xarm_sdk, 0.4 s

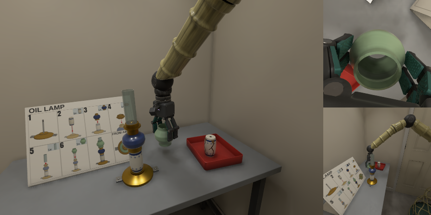R 905 -153 113, 1 0 -100, 96 27 1, 88. Base. Camera 352 82 422, 88 -36 -30, -39 -92 -5
arm.set_servo_cartesian([905.1, -153.0, 113.1, 179.4, 0.2, 105.8])
arm.set_gripper_position(671)
base.move(0.0, 0.0, 0.0)

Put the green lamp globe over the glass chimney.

arm.set_servo_cartesian([900.1, -142.1, 212.2, 179.6, 0.2, 105.8])
arm.set_gripper_position(627)
base.move(-0.1, 0.0, 0.0)
